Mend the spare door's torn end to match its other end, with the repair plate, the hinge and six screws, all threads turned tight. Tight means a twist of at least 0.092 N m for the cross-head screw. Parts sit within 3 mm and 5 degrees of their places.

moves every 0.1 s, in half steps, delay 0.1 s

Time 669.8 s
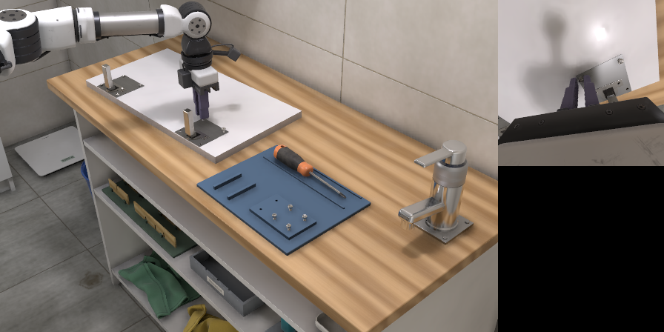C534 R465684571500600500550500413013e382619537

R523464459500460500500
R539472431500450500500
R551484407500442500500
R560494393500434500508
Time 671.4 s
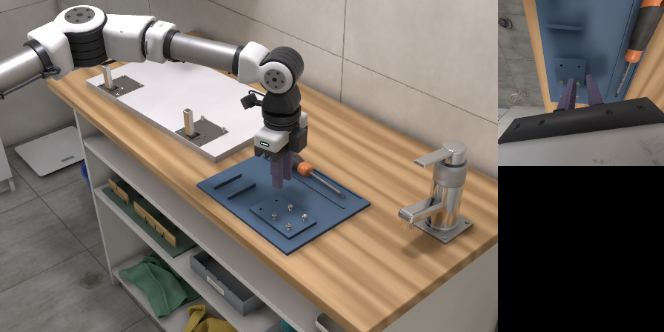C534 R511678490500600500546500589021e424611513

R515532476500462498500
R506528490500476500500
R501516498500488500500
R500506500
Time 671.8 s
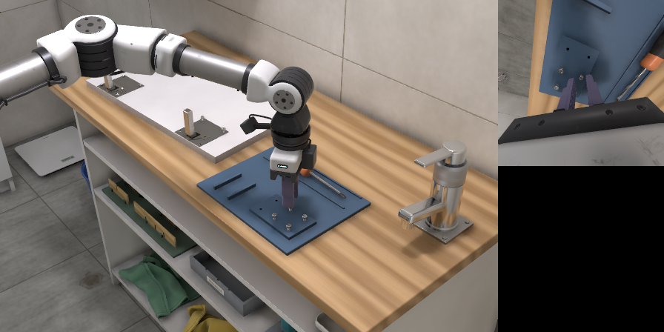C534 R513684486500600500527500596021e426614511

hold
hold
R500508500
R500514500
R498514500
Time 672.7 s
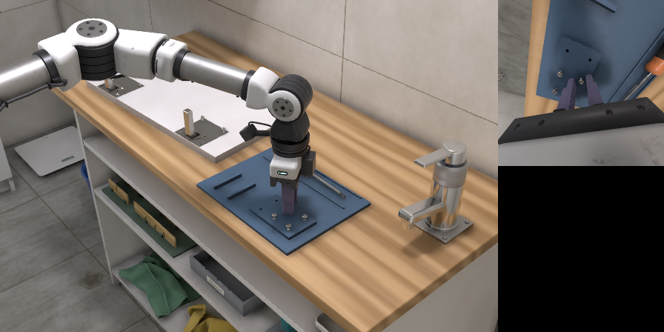C534 R512687486500600500527500596021e426615511

hold
R500500500
hold
hold
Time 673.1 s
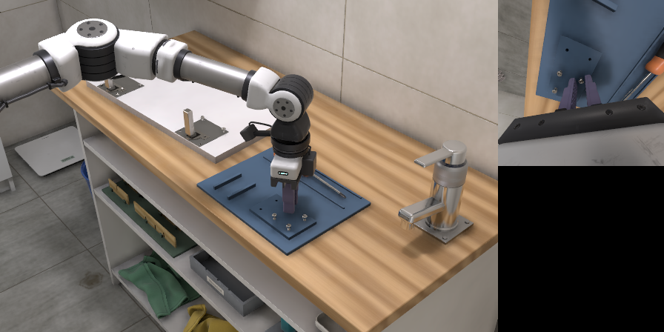C534 R513687486500600500527500596008e426615511

hold
hold
hold
R500480500
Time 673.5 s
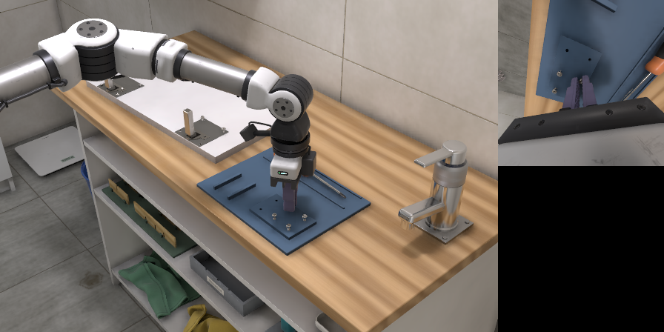C534 R513687486500600500527500596008e426615511

R500458500
R500430500
R499410502500496500500
R494398510500470500500
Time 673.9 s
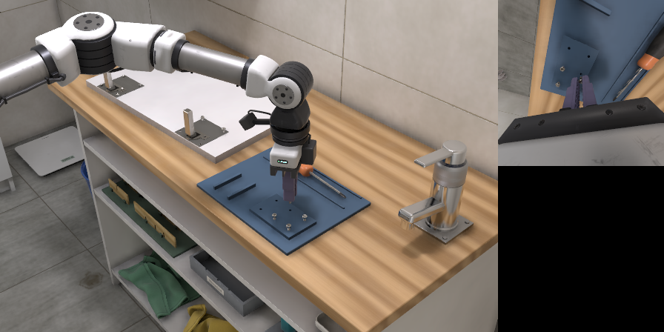C534 R513678486500600500527500596008e426611511

R485402522500442500500
R466434547498420500500
R450468572498406500500
R441490587498400500500
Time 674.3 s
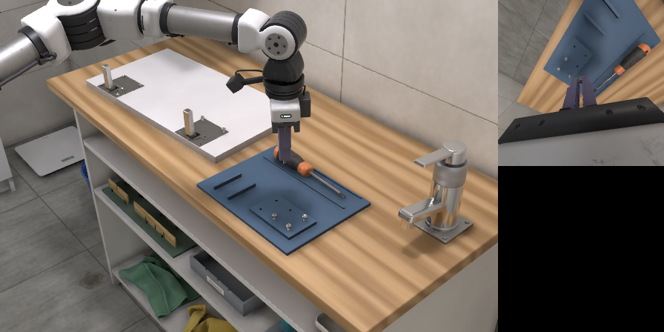C534 R507658494501600500480500598008e417599516

R439498587500400500500
R439500587500400502500
R441500587499400502500
R441500587498400500500
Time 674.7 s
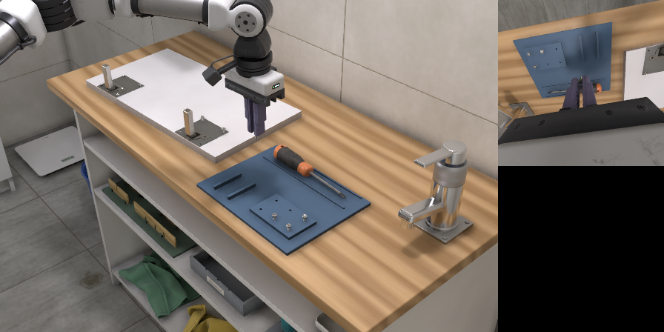C534 R496658510501600500424501566008e406595523

R439500585500400500500
R439500585500400502500e437490522
R439500587500400502500e442502523
R439502587500400500500
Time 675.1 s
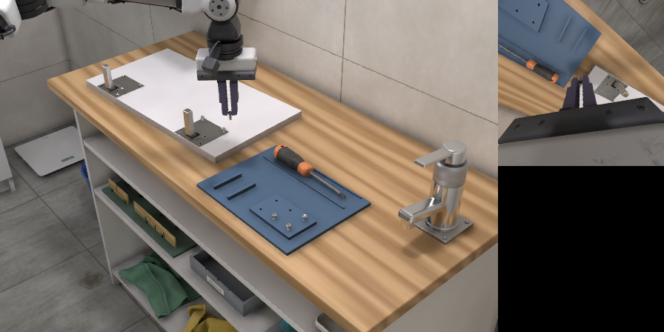C534 R481658531500600500401500487008e389592530

R439502587500400500500
R439500585500400502500
R440502585500402502500
R445518579500402500500
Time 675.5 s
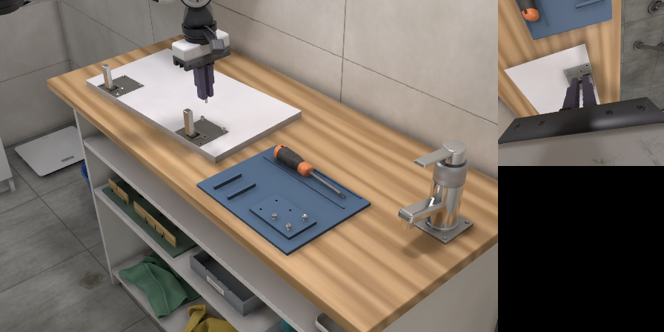C534 R469658547500600500430500429008e380590531

R453538567500404500500
R471560540500428500500
R489578515500458500500
R498578500500482500500
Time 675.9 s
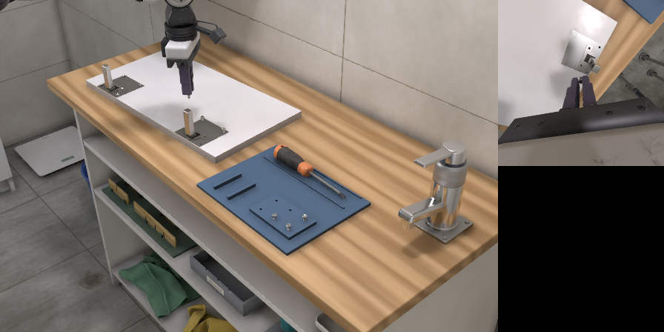C534 R459668561500600499492499400008e375593534

R501566498
R500548500
R500534500
R500518500
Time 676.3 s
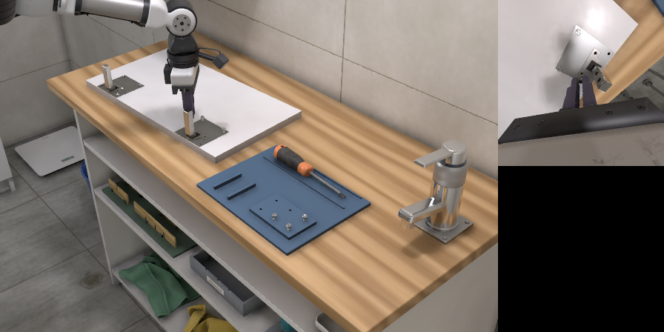C534 R459681561500600499496499400008e376598535

hold
hold
R500502498
R501506496
R499508496
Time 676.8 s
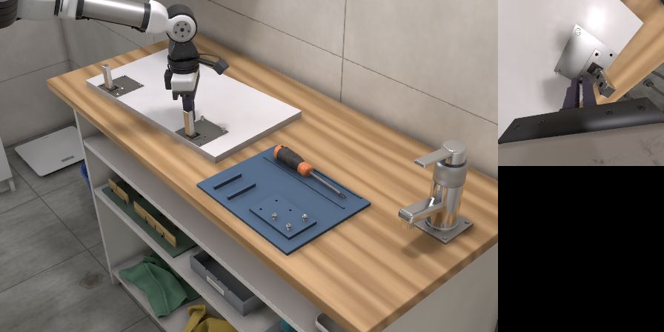C534 R459682561500600499496499400008e376599535

R500508498500496500500
R500506500500486500500
R500504500500474500500e514476490
R500504498500468502500e543424465
